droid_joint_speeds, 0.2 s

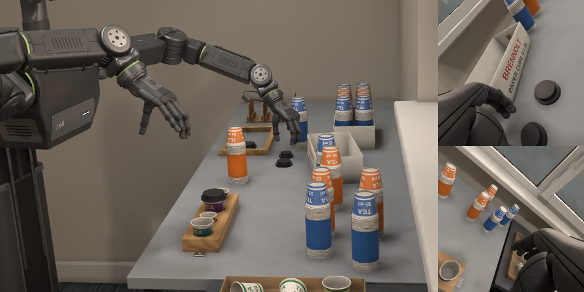R joints 136 58 -121 127 -101 68 -110, 471 -203 275, 0 0 -100, 100 0 0, 81, tips 13 -10 103, 18 89 104, 3 90 105, -11 90 102, -24 88 86. L joints 93 78 -116 75 125 -38 -47, 514 504 53, 0 0 -100, -91 41 0, 48, tips 13 -9 104, 20 -69 105, 6 -70 105, -8 -34 56, -18 -33 50. Torso joints 686. Base. Camera 1116 -1492 653, -36 89 -28, 93 36 -7

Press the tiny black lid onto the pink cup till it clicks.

[0.00, 0.00, 0.00, 0.00, 0.00, 0.00, 0.00, 0.00, 0.000, 0.000, 0.000, 0.000, 0.000, 0.000, 0.000, 0.000, 0.000, 0.000, 0.000, 0.000, 0.000, 0.000, 0.000, 0.00, 0.00, 0.00, 0.00, 0.00, 0.00, 0.00, 0.41, 0.000, 0.000, 0.000, 0.000, 0.000, 0.000, 0.000, 0.000, 0.000, 0.000, 0.000, 0.000, 0.000, 0.000, 0.000, 0.000, 0.000, 0.000, 0.00]
